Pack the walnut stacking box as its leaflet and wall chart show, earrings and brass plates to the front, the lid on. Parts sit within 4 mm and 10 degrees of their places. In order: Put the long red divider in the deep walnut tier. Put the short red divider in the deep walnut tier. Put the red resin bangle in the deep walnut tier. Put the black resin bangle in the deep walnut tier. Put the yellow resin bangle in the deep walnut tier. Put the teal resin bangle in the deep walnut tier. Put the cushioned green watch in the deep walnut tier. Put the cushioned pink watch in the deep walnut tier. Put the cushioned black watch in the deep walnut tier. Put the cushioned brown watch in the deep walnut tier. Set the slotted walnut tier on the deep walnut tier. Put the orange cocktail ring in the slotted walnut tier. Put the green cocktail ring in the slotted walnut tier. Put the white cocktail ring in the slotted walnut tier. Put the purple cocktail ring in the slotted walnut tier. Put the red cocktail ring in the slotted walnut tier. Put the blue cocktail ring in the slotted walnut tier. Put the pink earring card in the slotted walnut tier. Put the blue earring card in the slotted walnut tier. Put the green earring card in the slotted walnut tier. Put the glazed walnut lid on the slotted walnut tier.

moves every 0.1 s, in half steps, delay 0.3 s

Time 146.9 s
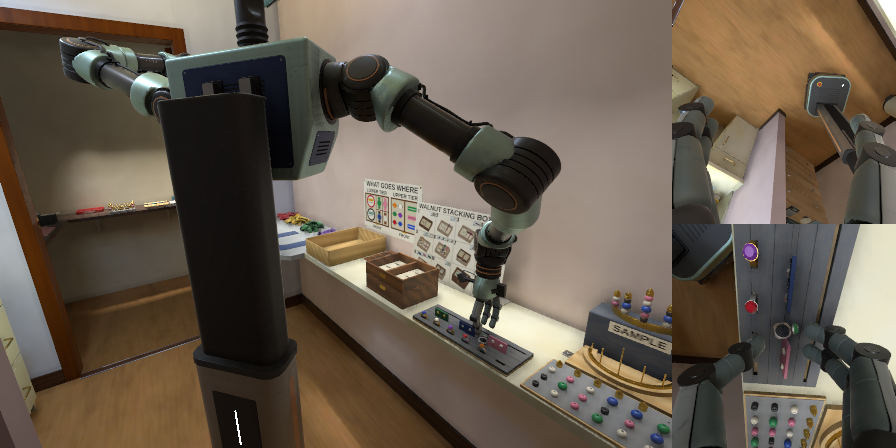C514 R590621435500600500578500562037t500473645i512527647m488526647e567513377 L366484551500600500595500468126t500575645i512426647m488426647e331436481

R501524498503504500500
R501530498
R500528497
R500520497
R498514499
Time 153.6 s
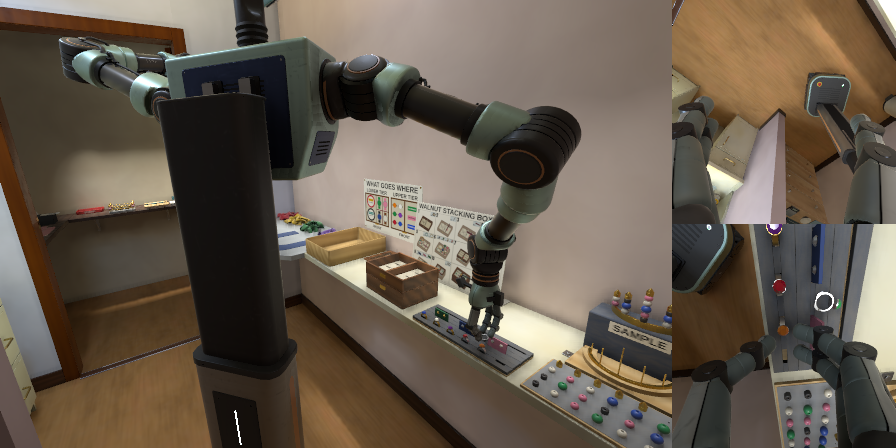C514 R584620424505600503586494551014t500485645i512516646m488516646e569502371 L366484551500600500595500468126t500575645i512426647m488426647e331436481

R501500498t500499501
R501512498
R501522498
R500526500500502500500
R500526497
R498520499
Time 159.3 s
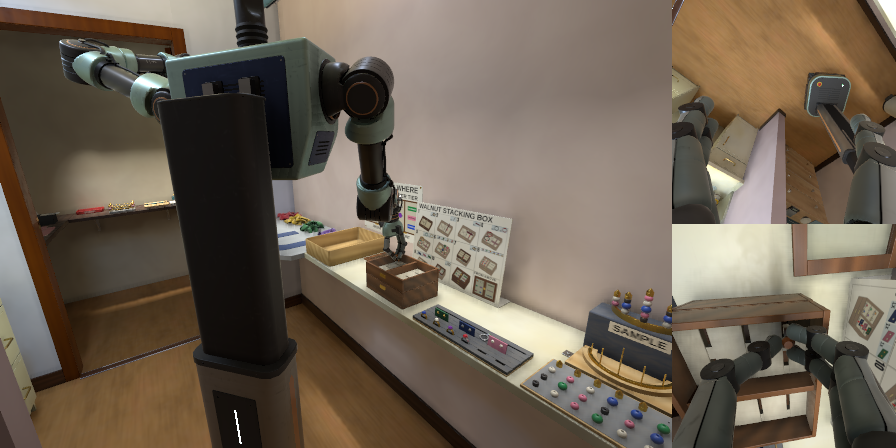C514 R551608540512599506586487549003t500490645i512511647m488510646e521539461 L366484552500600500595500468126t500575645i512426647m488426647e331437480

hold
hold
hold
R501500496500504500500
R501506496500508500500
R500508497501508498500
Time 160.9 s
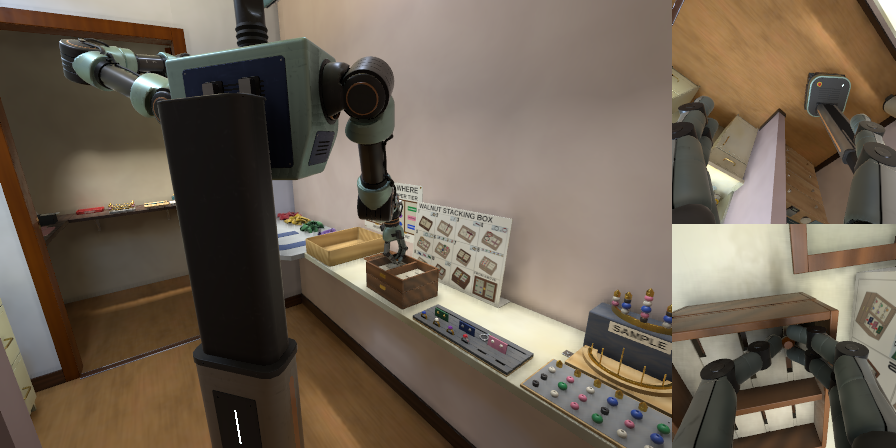C514 R551613540512599506589486544003t500490645i512511647m488510646e522538461 L366484552500600500595500468126t500575645i512426647m488426647e331437480

Rt500501500i500499500m500499500
Rt500498500i500502500m500502500
Rt500497500i500503500m500503500
Rt500497500i500504500m500504500
hold
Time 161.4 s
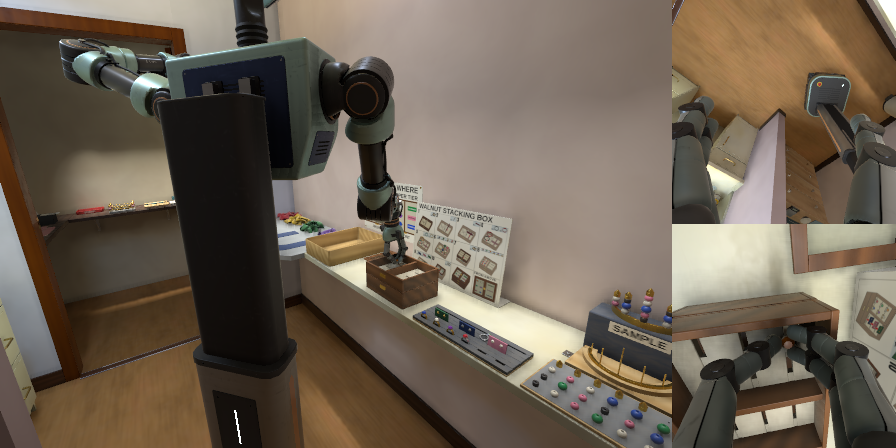C514 R551613540512599506589486544005t500489646i512511647m488510647e522539461 L366484552500600500595500468126t500575645i512426647m488426647e331437480

Rt500498500i500501500
hold
R501492498
R501480498
R500464493
R501450488499500502500
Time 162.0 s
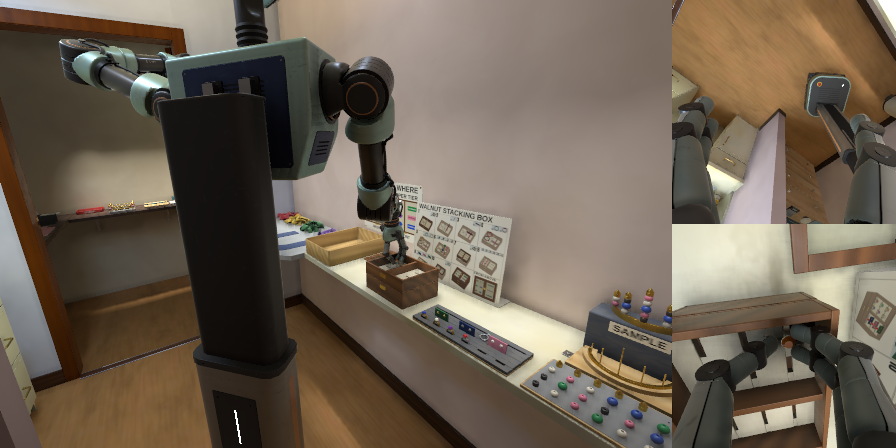C514 R551612540512599506589486544012t500485646i512514647m488514647e522539461 L366484552500600500595500468126t500575645i512426647m488426647e331437480

R503448472496500505500
R507458448494500511500
R508474436495500514500
R509488442493500512500
R508500453494500511500
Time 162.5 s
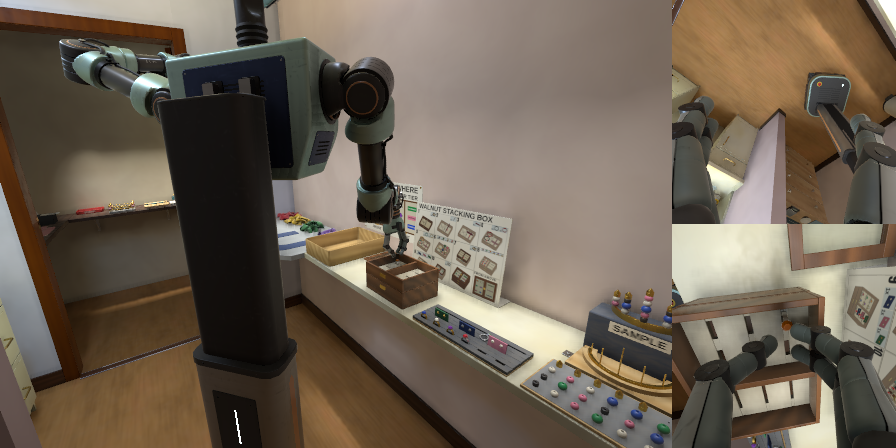C514 R551602536510599505589489544012t500485646i512514647m488514647e522542455 L366484552500600500595500468126t500575645i512426647m488426647e331437480

R504508468497500508500
R503508480496500505500
hold
hold
hold
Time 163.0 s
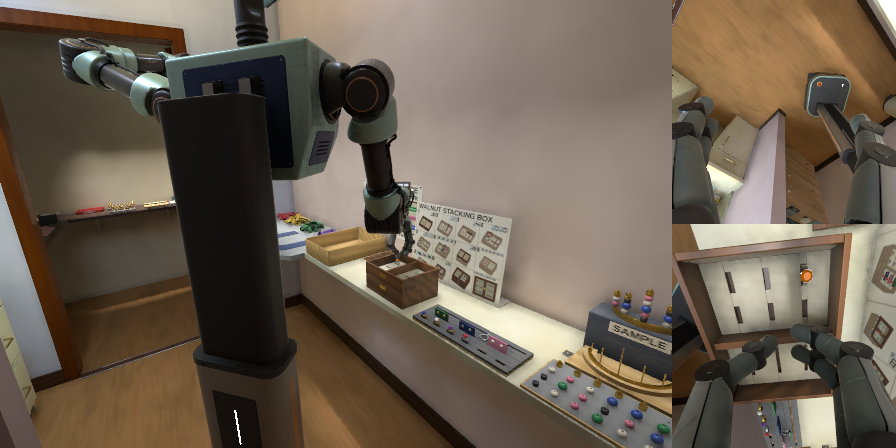C514 R552601523501600501589499545012t500485646i512514647m488514647e526545448 L366484551500600500595500468126t500575645i512426647m488426647e331437481

hold
Rt500497501i500503501m500503501
Rt500482504i500517504m500517504
Rt500463505i500538505m500538505
Rt500453501i500547501m500547501
Rt500459496i500543495m500543495
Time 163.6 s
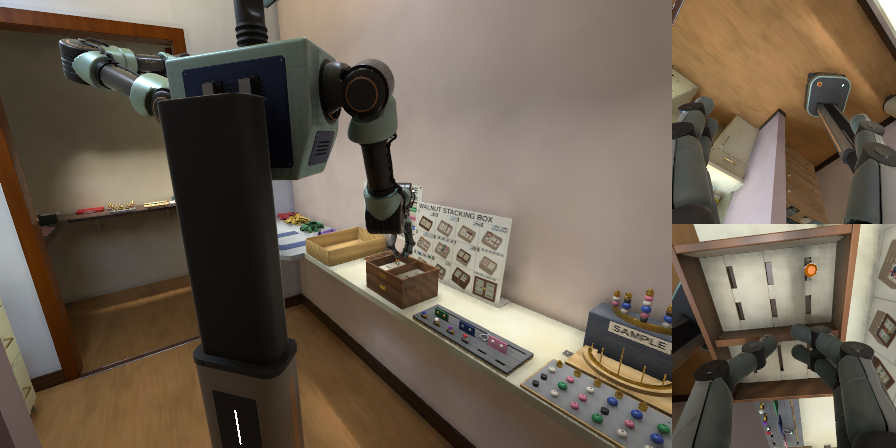C514 R552601523500600500589500545031t500475649i512523650m488524650e526545448 L366484552500600500595500468126t500575645i512426647m488426647e331437481

Ri500527494m500527494
Rt500485495
hold
Rt500496499
R502494494t500510500i500492500m500493500
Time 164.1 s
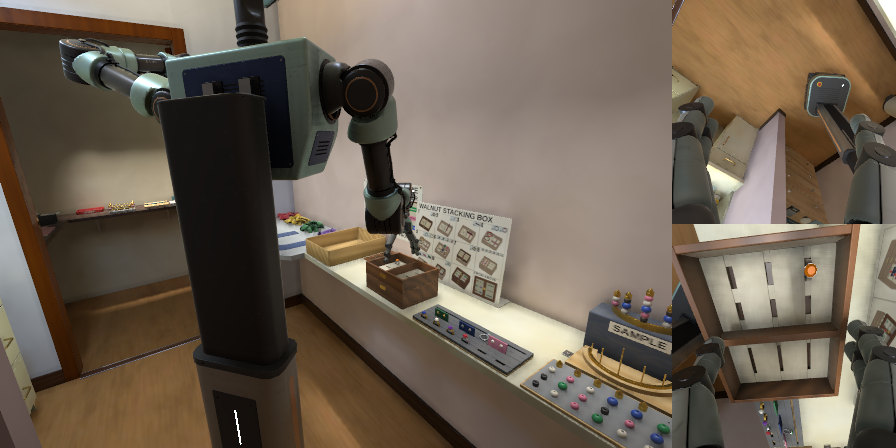C514 R552601523500600500589500545126t500426646i512573647m488573647e526545448 L366484552500600500595500468126t500575645i512426647m488426647e331437481

R504480491500502500500t500513500i500488500m500488500
R512476477500510500500t500512500i500489500m500489500
R526484452500522500500t500509499i500489499m500489499
R537496430502530501500t500507500i500489500m500489500
R541506418502534501500t500506500i500489500m500489500
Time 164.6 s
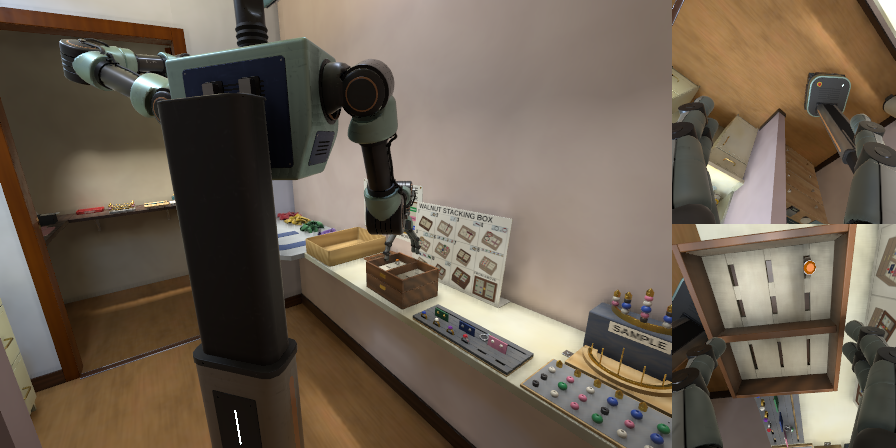C514 R553598521500600500591500542109t500436646i512562647m488563647e527545446 L366484552500600500595500468126t500575645i512426647m488426647e331437481

R545512414500536500500t500506500i500488500m500488500
R543516415500538500500t500506500i500488496m500488497
R545518414499538502500t500507500i500488491m500488492
R543520415500538500500t500508500i500487485m500487485
R543520415500538500500t500509497i500489488m500489487
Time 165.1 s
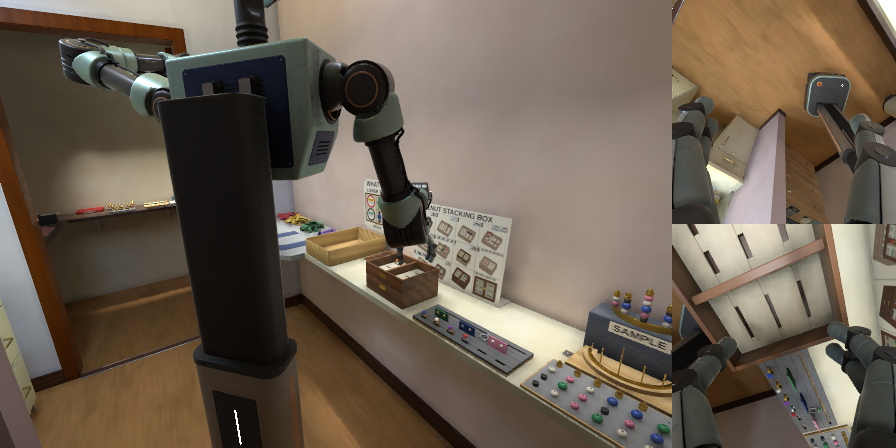C514 R564600500500600500599500511082t500446646i512545646m488545646e538547425 L366484551500600500595500468126t500575645i512426647m488426647e331437481

R543522415500536500500t500509493i500490493m500490492
R545522414502536501500t500509489i500490497m500490497
R544524415502538501500t500513487i500494499m500494499
R545524414500538500500t500511490i500495499m500495499
R543526412500538500500t500508495i500497500m500497500
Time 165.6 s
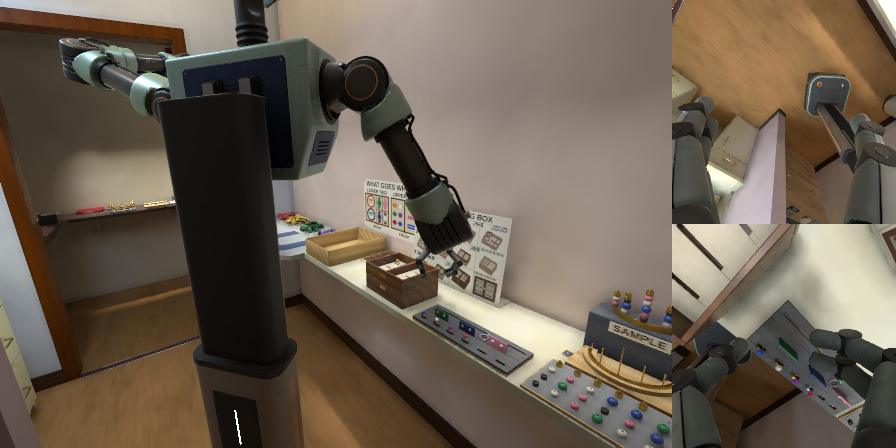C514 R576606478500600500597500477050t500460639i512527631m488527631e552539402 L366484551500600500595500468126t500575645i512426647m488426647e331437481

R541528416500536500500t500506498
R543530415500538500500t500505500
R541530418500536500500t500505500i500501500
R539530422500534500500t500505499i500499499m500499499
R533532432500530500500t500502500i500499500m500499500
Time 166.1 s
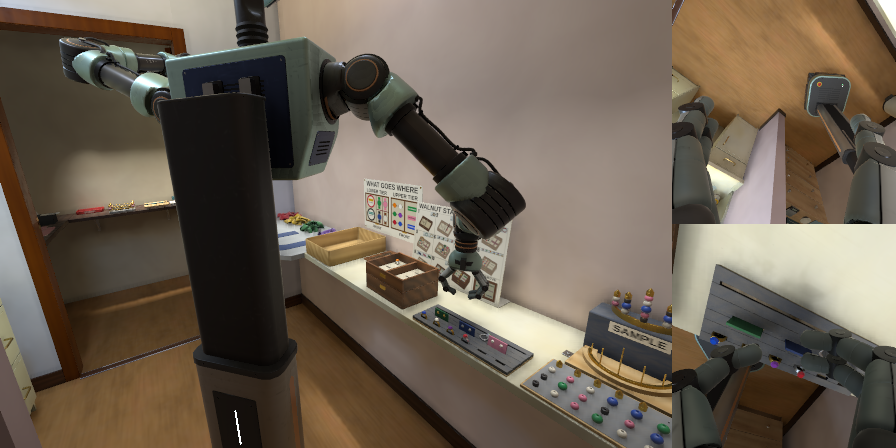C514 R589614453500600500581500441030t500475629i512522631m488522631e564524386 L366484551500600500595500468126t500575645i512426647m488426647e331436481

R526532445500524500500m500498500
R519530462500516500500i500500501m500500501
R509528482m500501500
R501522496m500501500
hold
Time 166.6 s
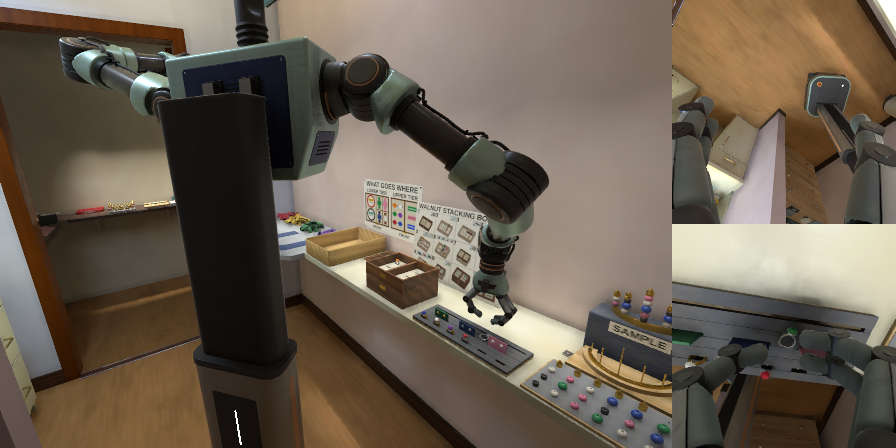C514 R596623439499600500566500425026t500477629i512521631m488521631e566518381 L366484551500600500595500468126t500575645i512426647m488426647e331436481

hold
hold
hold
hold
hold
hold
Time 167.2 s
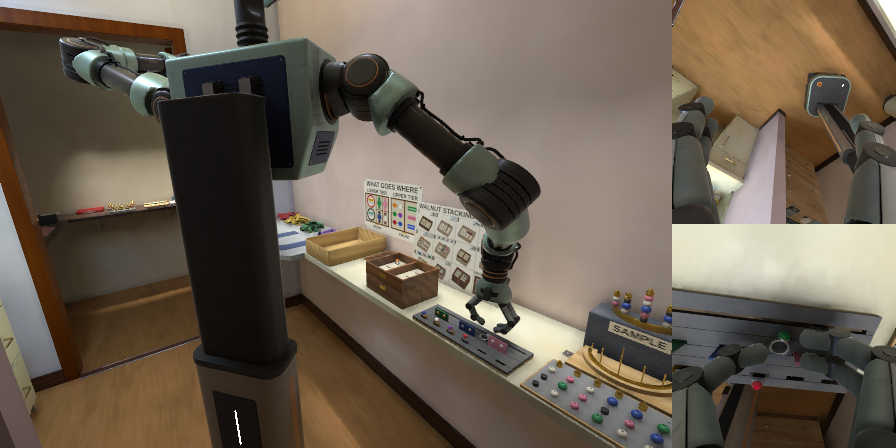C514 R596625439500600500566500425027t500477630i512521631m488522631e564521382 L366484551500600500595500468126t500575645i512426647m488426647e331436481

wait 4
R497500500
hold
hold
hold
R501516498
R501532498
R498534499
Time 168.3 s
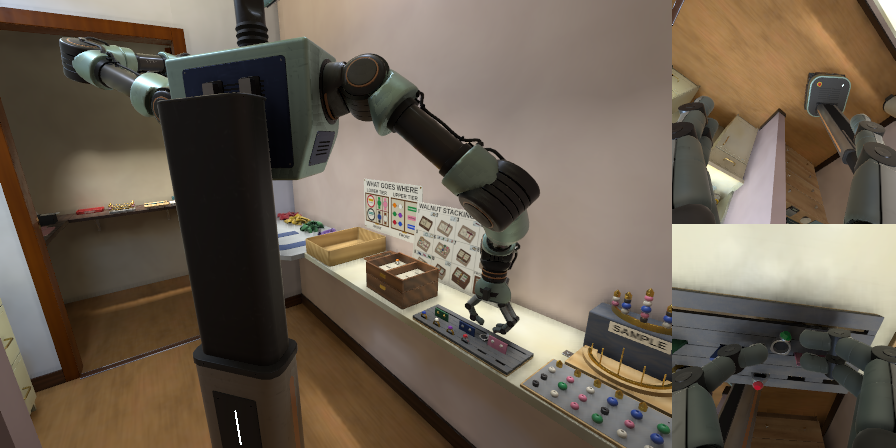C514 R596626439500600500566500425027t500477630i512521631m488522631e563522382 L366484551500600500595500468126t500575645i512426647m488426647e331436481

R498526499
hold
R500502497
R500500497
hold
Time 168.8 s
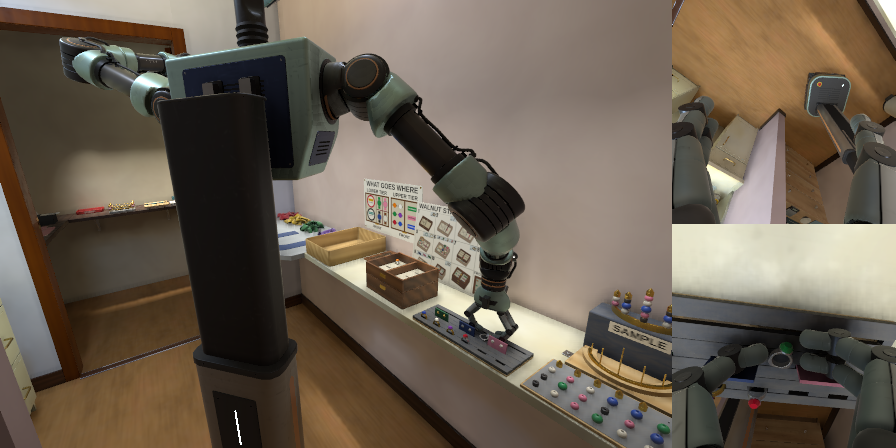C514 R596633439500600500566500425027t500477630i512521631m488522631e559528386 L366484551500600500595500468126t500575645i512426647m488426647e331436481

hold
R500504500
R498508499
R498508499
R500498497
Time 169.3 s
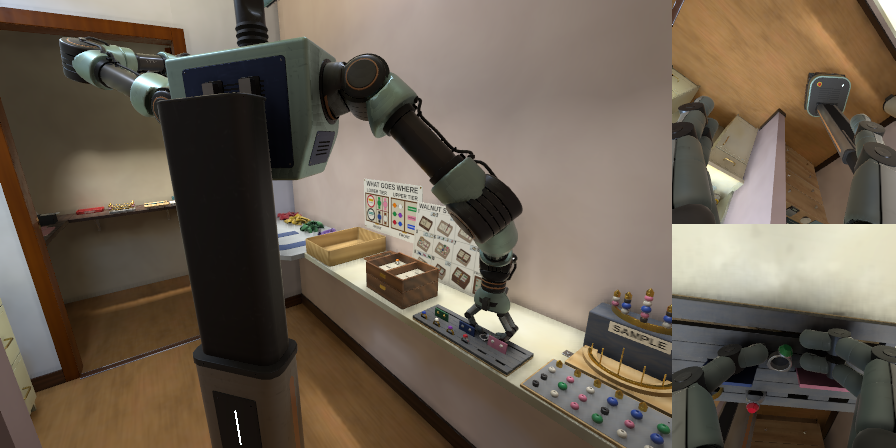C514 R596634439500600500566500425027t500477630i512521631m488522631e559528386 L366484551500600500595500468126t500575645i512426647m488426647e331436481

hold
hold
hold
hold
hold
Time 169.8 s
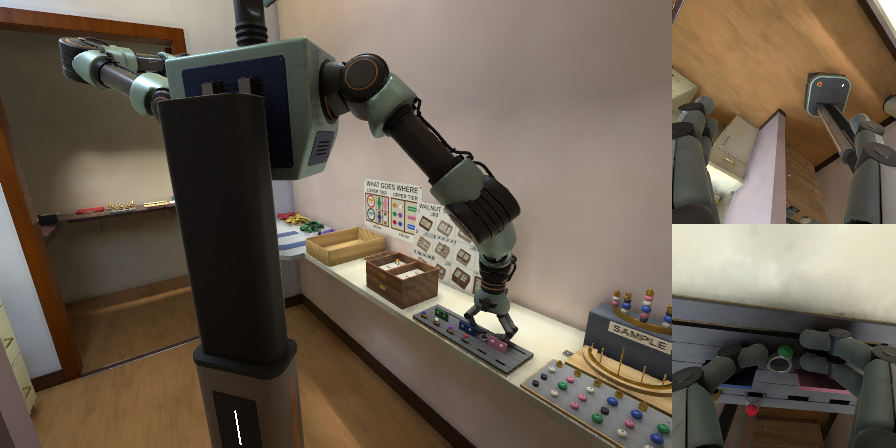C514 R596634439500600500566500425027t500477629i512521631m488522631e559528386 L366484551500600500595500468126t500575645i512426647m488426647e331436481

Rt500505500i500495500m500495500
hold
Ri500495500m500495500
Rt500503500i500495500m500495500
Ri500495500m500495500
Rt500503500i500495500m500495500
Rt500503500i500495500m500495500
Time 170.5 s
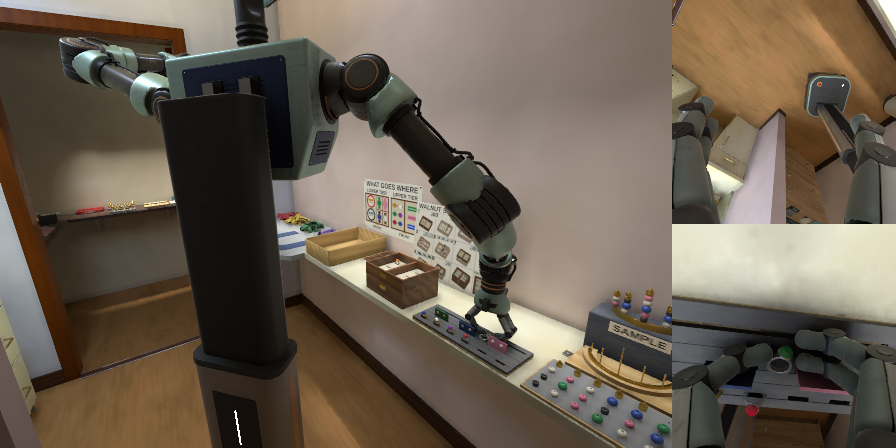C514 R596634439500600500566500425016t500482629i512516631m488516631e559528386 L366484551500600500595500468126t500575645i512426647m488426647e331436481

Rt500504500i500495500m500495500
R500500500t500504500i500495500m500498500
Rt500499500i500495500m500500499
R498502499t500501499i500499499m500498499
Rt500502498i500499498m500496498
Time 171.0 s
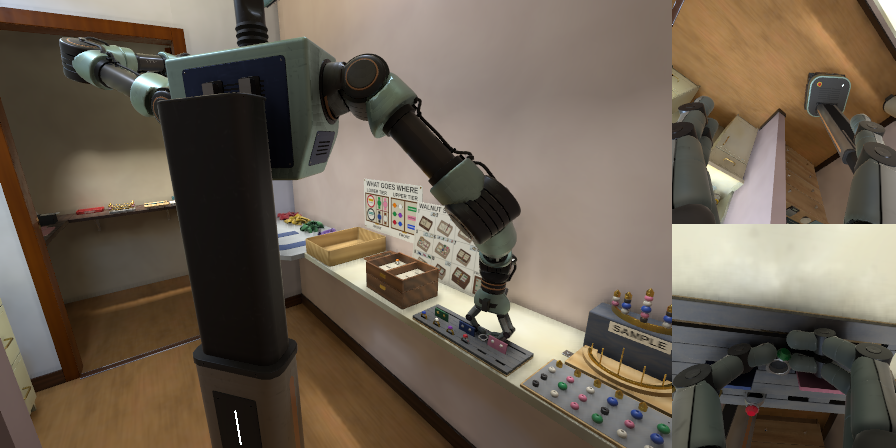C514 R596633439500600500566500425007t500486630i512509631m488511631e559528387 L366484551500600500595500468126t500575645i512426647m488426647e331436481

Rt500504498i500499498m500495498
Rt500504498
Rt500504498i500498499m500495498
hold
Ri500499500
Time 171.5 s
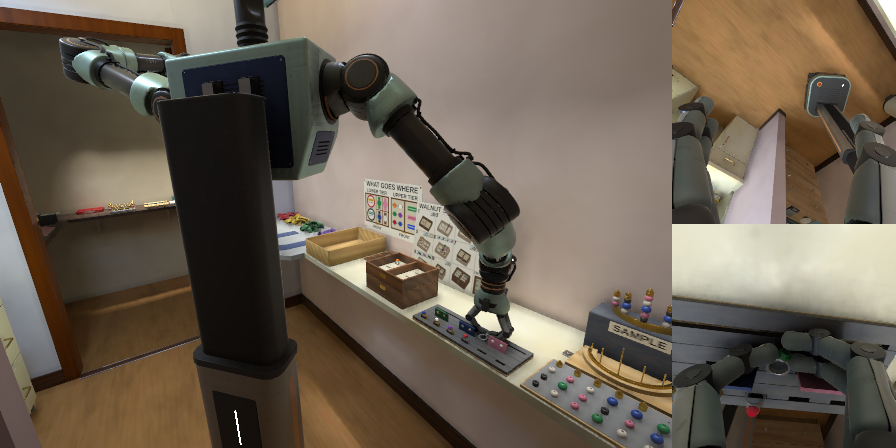C514 R596634439500600500566500425005t500487629i512506629m488511630e559529387 L366484551500600500595500468126t500575645i512426647m488426647e331436481

Rm500494498
R501502498
hold
hold
R500500497
hold
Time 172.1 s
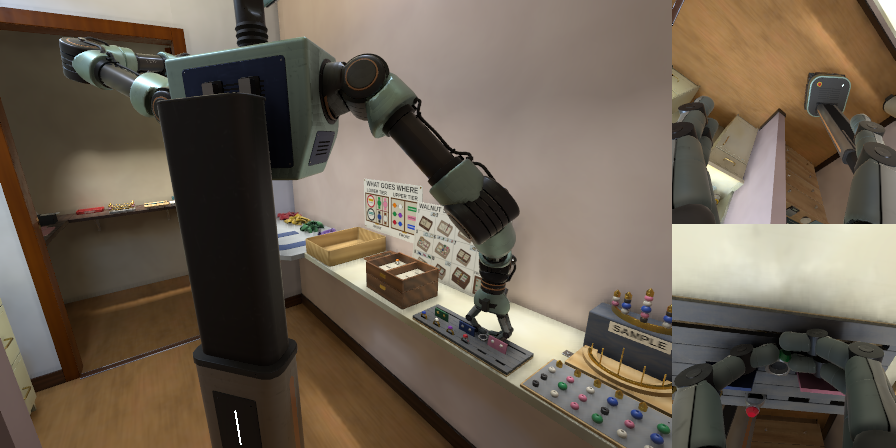C514 R596634439500600500566500425003t500487629i512504629m488511630e559529387 L366484551500600500595500468126t500575645i512426647m488426647e331436481

hold
R501502498
hold
hold
hold
R500500497
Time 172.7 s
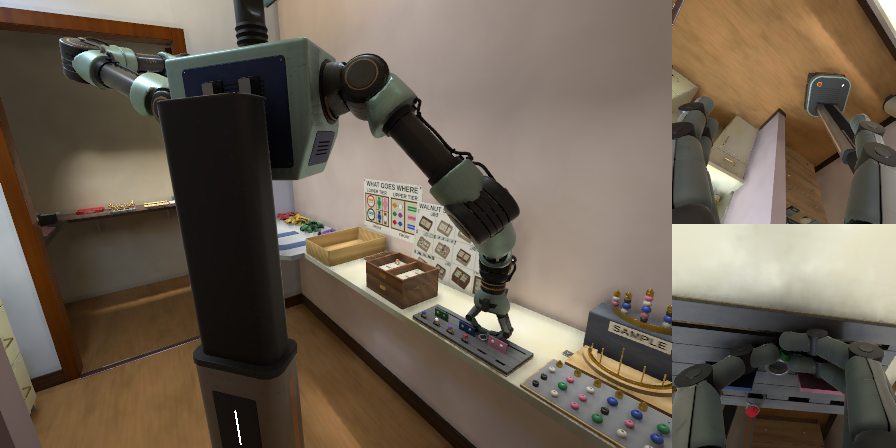C514 R596634439500600500566500425003t500487629i512504629m488510630e559529387 L366484551500600500595500468126t500575645i512426647m488426647e331436481

R500494497
R500486497
R500480500
R498480499
R500478497
R501476498
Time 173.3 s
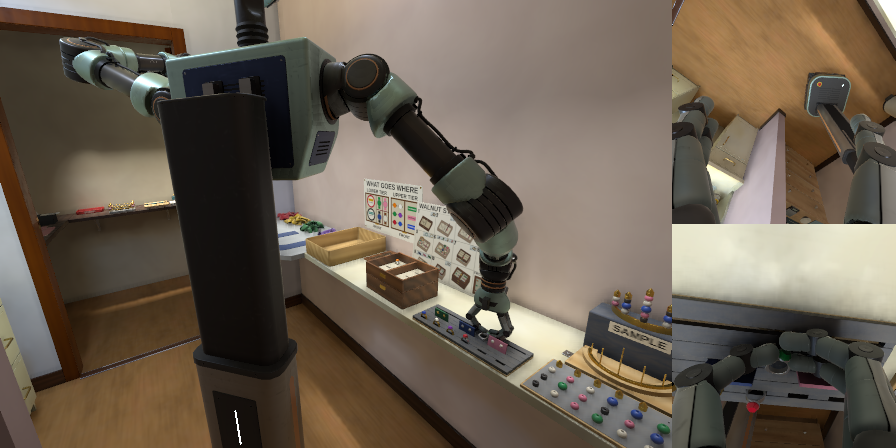C514 R596631439500600500566500425003t500487629i512504629m488511631e560527385 L366484551500600500595500468126t500575645i512426647m488426647e331436481

R500472500
R498470499
R500480497
hold
hold
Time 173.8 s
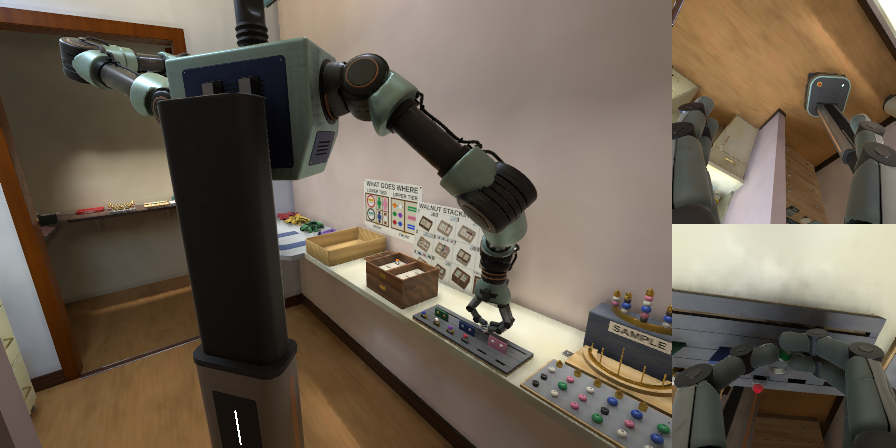C514 R596625439500600500566500425003t500487629i512504629m488511631e564521382 L366484551500600500595500468126t500575645i512426647m488426647e331436481

R500496497504494498500
R500494497508488496500
R499490494512480491500
R498488493513474490500
R497486490514472491500
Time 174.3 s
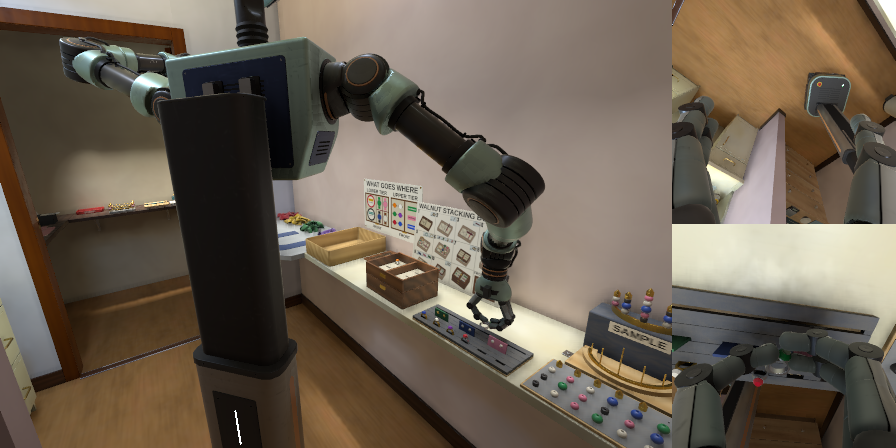C514 R596623439502600504570501429003t500487629i512504629m488511631e565518380 L366484551500600500595500468126t500575645i512426647m488426647e331436481

R497486488514472491500
R498488486516472489500
R499490484514472491500
R497490480514472491500
R497488478514472491500
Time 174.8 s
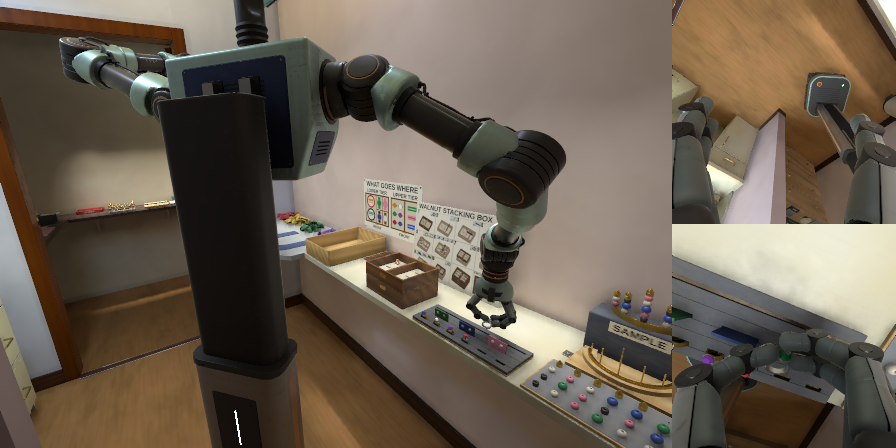C514 R596620437509598518587502450003t500487629i512504629m488510631e569508374 L366484551500600500595500468126t500575645i512426647m488426647e331436481

R496490475517474490500
R498492473519476492500
R496494469522480491500
R495494466524484488500
R496496462528496486500
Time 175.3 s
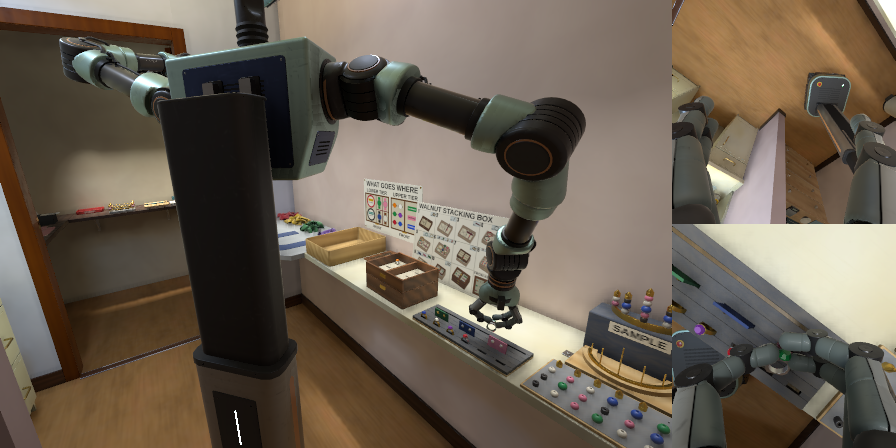C514 R595618432510594533596500471003t500487629i512504629m488510631e573497372 L366484551500600500595500468126t500575645i512426647m488426647e331436481

R495498466531506488500
R494500471531512488500
R494502475531518488500t500503500m500494497
R494504478530522487500
R494504481526522485500
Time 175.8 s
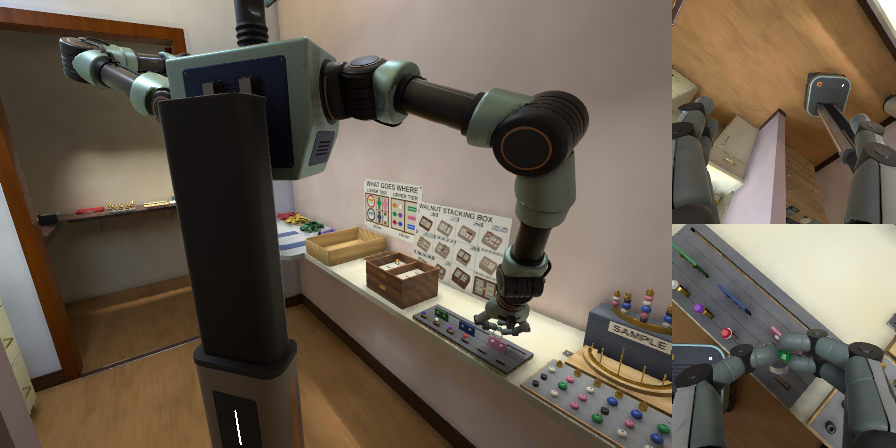C514 R594617423522579558595496470003t500487629i512504629m488510631e565498364 L366484551500600500595500468126t500575645i512426647m488426647e331436481

R496504482526524485500t500504498i500499500m500493497
R496504485525524484500
R496506485523524482500
R495508486522524481500
R495510486518524479500
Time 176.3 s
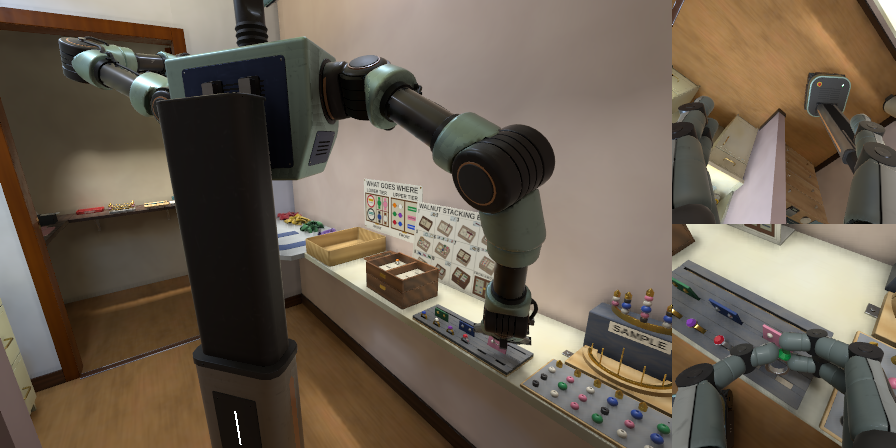C514 R594618419545558568586493449003t500487630i512504629m488510631e547510357 L366484551500600500595500468126t500575645i512426647m488426647e331436481

R496510489516524479500
R496510489515524476500
R497512490514524475500
R498514493510524473500t500503499i500501501m500495497
R497514498508524473500t500502499
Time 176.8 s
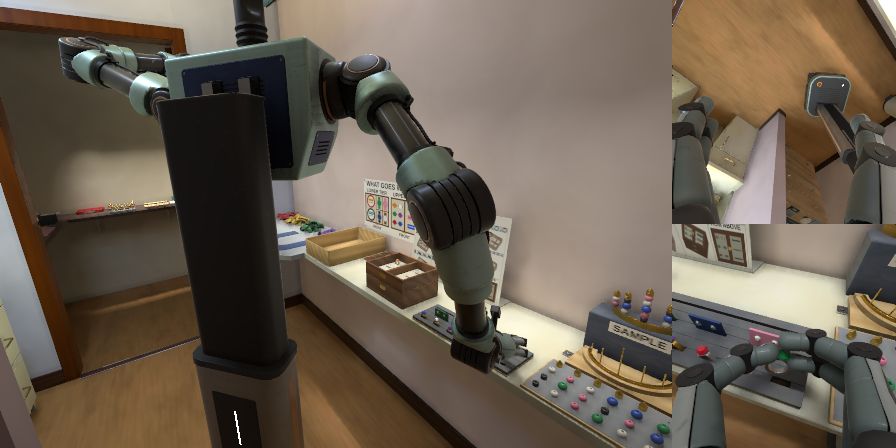C514 R593620415569536563570487430003t500487630i512504629m488510631e531524361 L366484551500600500595500468126t500575645i512426647m488426647e331436481

R498512499504518478500
R500510500501514486500
R500506500499508492500i500501500m500496498
hold
hold
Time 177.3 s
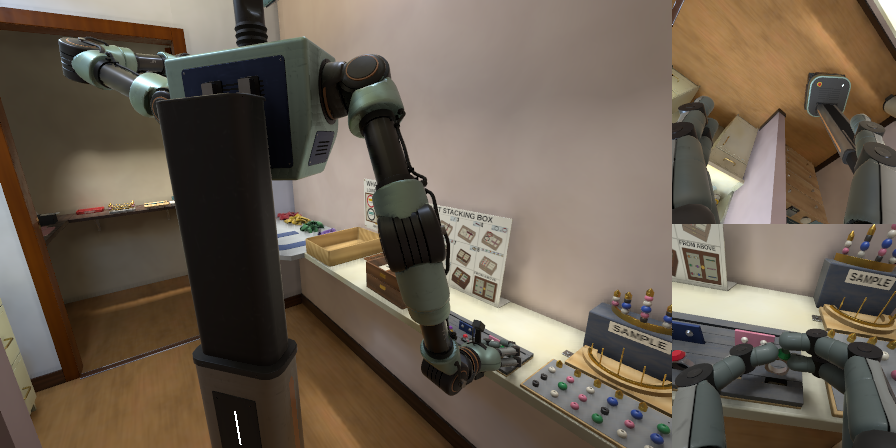C514 R593623415583519552555479419004t500486630i512504630m488510631e523536373 L366484551500600500595500468126t500575645i512426647m488426647e331436481

hold
hold
hold
R501500498
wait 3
R501504498500498500500
R502508497502496501500
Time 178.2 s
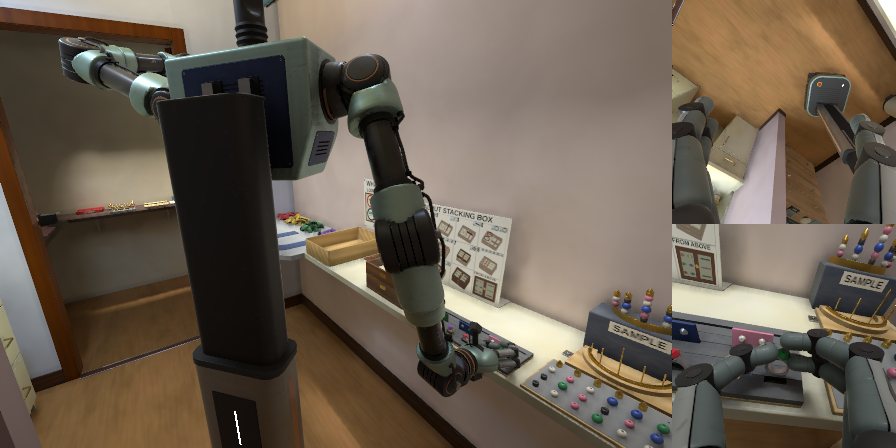C514 R593623415584518551554477419004t500486630i512505630m488510631e523537374 L366484551500600500595500468126t500575645i512426647m488426647e331436481

R500510497500496503500
R500512497500496503500
R500512497
R501510498
R500510500
R500512500
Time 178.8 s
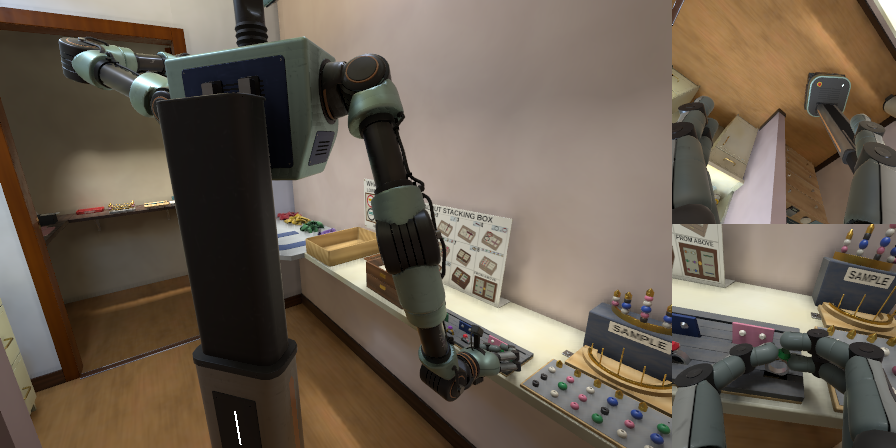C514 R593626414582518553556478420004t500486630i512505630m488510631e524539377 L366484551500600500595500468126t500575645i512426647m488426647e331436481

hold
hold
hold
Rt500502499m500498499
Rt500501500m500499500
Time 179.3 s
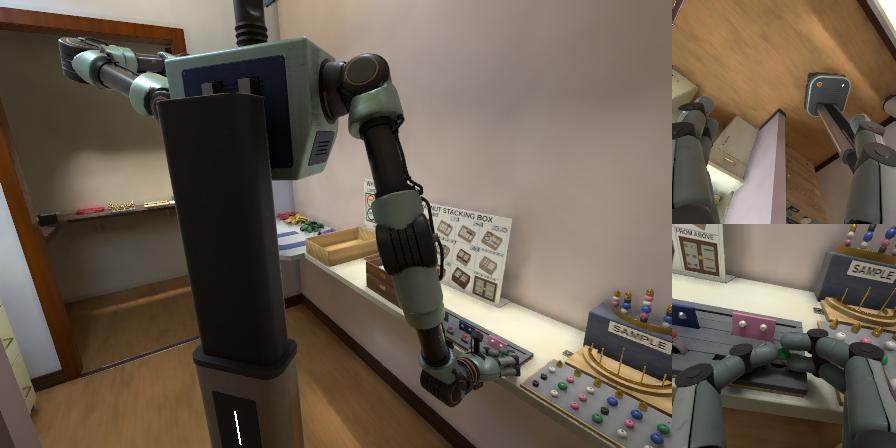C514 R593628414582518554557478420004t500486630i512505630m488510631e524541380 L366484551500600500595500468126t500575645i512426647m488426647e331436481

R501500498t500499500i500501500m500501500
Rt500497500i500503500m500502500
Rt500496499i500504500m500503499
Rt500494499i500508500m500505499
Rt500493500i500513501m500509500
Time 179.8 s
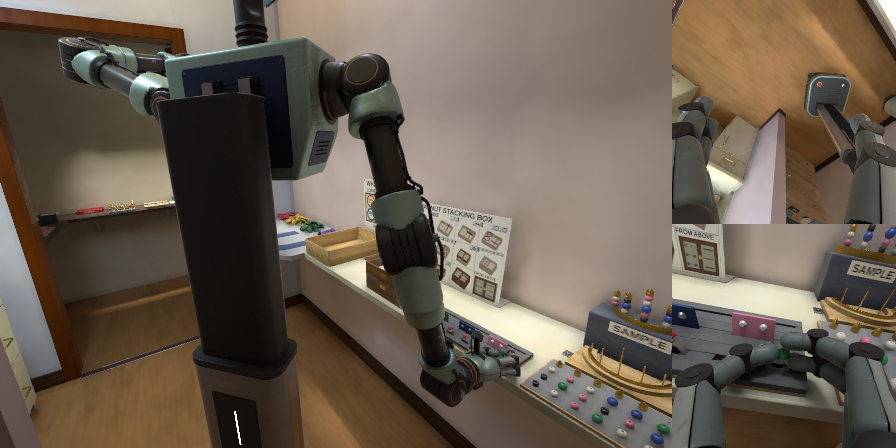C514 R593628414582518553556478420006t500485631i512505630m488511632e524541380 L366484551500600500595500468126t500575645i512426647m488426647e331436481

Rt500496500m500507500
hold
Rt500500499
hold
hold
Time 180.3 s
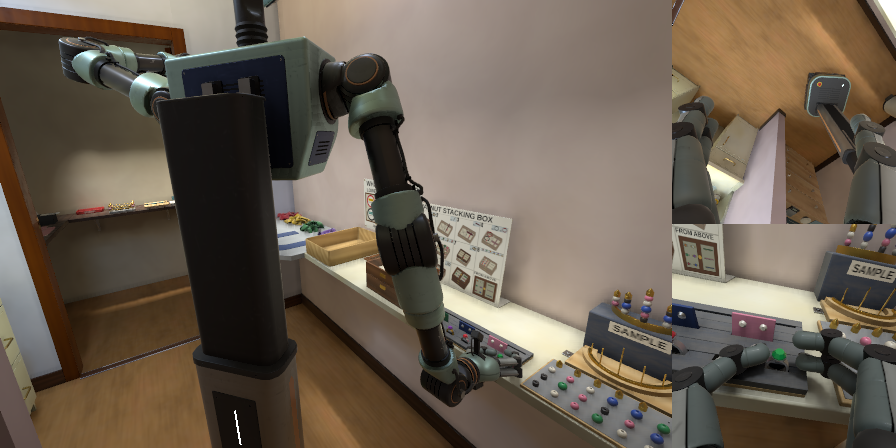C514 R593628414582518553556478420024t500478630i512519631m488520631e524541380 L366484551500600500595500468126t500575645i512426647m488426647e331436481

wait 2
R498500499
R494498495
R489498492
R486496489
R481490488
R478482486
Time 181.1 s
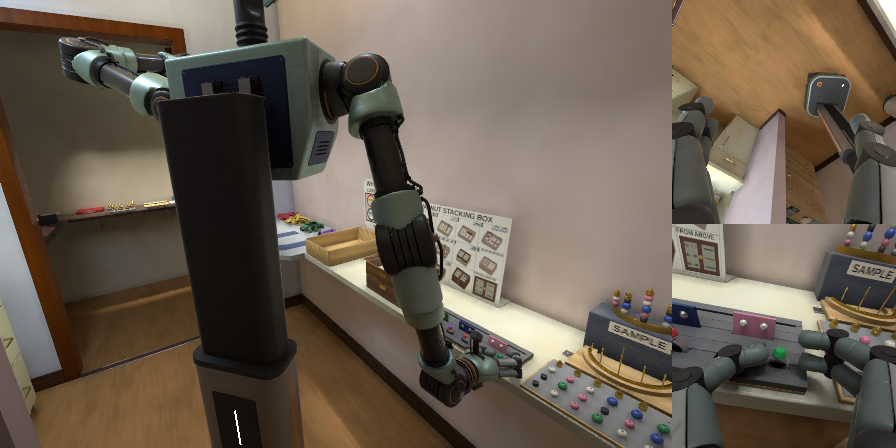C514 R591628413582519553556478420025t500478629i512520631m488520631e523540379 L366484551500600500595500468126t500575645i512426647m488426647e331436481

R476476485
R482472487
R489470492
R495476496
R497484498
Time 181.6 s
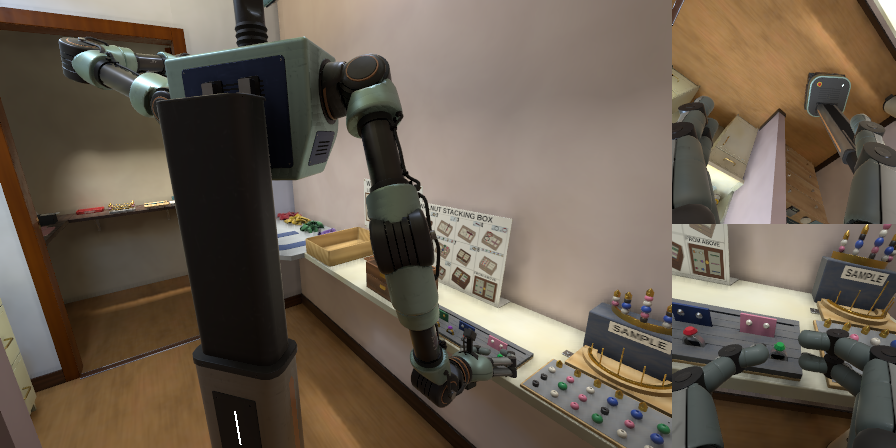C514 R586623410583519553556478420025t500478629i512520631m488520631e520535371 L366484551500600500595500468126t500575645i512426647m488426647e331436481

hold
hold
hold
Rt500497504i500504503m500503503
Rt500485513i500517513m500517513
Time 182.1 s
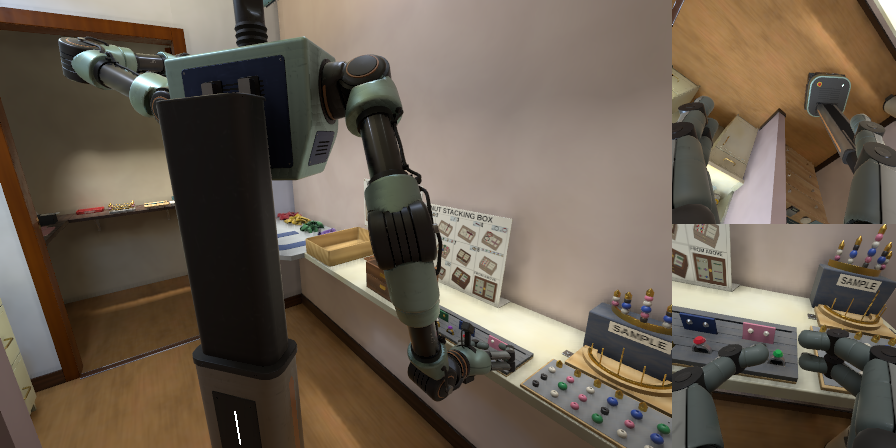C514 R585619410582519553556478420025t500478629i512520631m488520631e519532367 L366484551500600500595500468126t500575645i512426647m488426647e331436481

Rt500465518i500537517m500536517
Rt500458513i500546512m500546512
Rt500464504i500533504m500533504
Rt500478498i500517499m500517499
Ri500508498m500508498
hold
